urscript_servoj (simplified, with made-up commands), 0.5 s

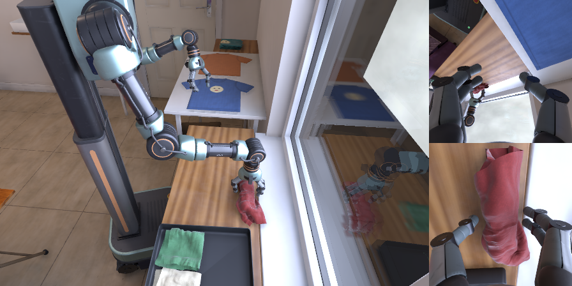R joints 11 10 68 12 -79 14, 468 -308 29, 1 3 -100, 95 -31 0, 77, tips 0 -48 146, 12 46 147, -12 46 147. L joints -8 23 124 44 -99 -131, 388 217 242, 14 -37 -92, 87 49 -7, 65, tips 0 42 145, 12 -40 146, -12 -40 146. Torso joints 826. Base. Camera 176 -884 846, 19 73 -66, 97 -24 1
right: servoj([0.1935, 0.1672, 1.1880, 0.2008, -1.3786, 0.2447])
right: rq_move(99)
right: set_thumb([0.000, -0.048, 0.146])
right: set_index([0.012, 0.046, 0.147])
right: set_middle([-0.012, 0.046, 0.147])
left: servoj([-0.1389, 0.3986, 2.1607, 0.7691, -1.7276, -2.2818])
left: rq_move(124)
left: set_thumb([0.000, 0.042, 0.145])
left: set_index([0.012, -0.040, 0.146])
left: set_middle([-0.012, -0.040, 0.146])
set_torso([0.826])
set_base([0.000, 0.000, 0.0000])

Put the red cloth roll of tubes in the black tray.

right: servoj([0.2009, 0.1644, 1.1548, 0.1982, -1.3520, 0.2400])
right: rq_move(101)
right: set_thumb([0.000, -0.046, 0.146])
right: set_index([0.012, 0.045, 0.147])
right: set_middle([-0.012, 0.045, 0.147])
set_base([0.000, 0.000, -0.0001])
